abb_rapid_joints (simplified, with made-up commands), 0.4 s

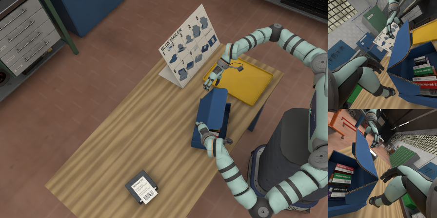R joints 72 62 -48 101 103 -57 16, 570 -115 218, 13 24 -96, 60 75 26, 54, tips 13 6 104, 17 72 105, 3 72 105. L joints 62 59 -33 100 104 -69 14, 570 147 219, 13 -22 -97, -61 75 -25, 54, tips 12 -6 104, 18 -73 105, 3 -72 105. Torso joints 217. Base. Camera 497 679 1423, 20 -45 -87, -96 -25 -10
T_ROB_R: MoveAbsJ [71.6,61.9,-48.2,100.9,102.8,-56.9,15.6], v10, fine, tool0;
T_ROB_R: g_MoveTo 54.0;
T_ROB_R: Set_thumb [12.9,5.7,104.4];
T_ROB_R: Set_index [17.5,72.2,105.3];
T_ROB_R: Set_middle [3.2,72.3,104.9];
T_ROB_L: MoveAbsJ [61.9,58.6,-32.9,100.2,103.9,-69.1,14.2], v10, fine, tool0;
T_ROB_L: g_MoveTo 53.8;
T_ROB_L: Set_thumb [12.3,-6.1,104.5];
T_ROB_L: Set_index [17.6,-72.7,105.2];
T_ROB_L: Set_middle [3.0,-72.4,105.4];
Set_torso [216.8];
Set_base [0.0,0.0,0.0];

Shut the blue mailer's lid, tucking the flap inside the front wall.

T_ROB_R: MoveAbsJ [70.8,61.4,-48.5,101.1,101.2,-55.8,16.5], v20, fine, tool0;
T_ROB_R: Set_thumb [13.0,5.7,104.4];
T_ROB_R: Set_index [17.5,72.4,105.3];
T_ROB_R: Set_middle [3.2,71.9,104.9];
T_ROB_L: MoveAbsJ [60.9,58.2,-33.0,100.5,102.8,-68.0,14.7], v30, fine, tool0;
T_ROB_L: g_MoveTo 54.1;
T_ROB_L: Set_thumb [12.4,-5.9,104.5];
T_ROB_L: Set_index [17.6,-72.8,105.2];
T_ROB_L: Set_middle [3.1,-72.6,105.4];
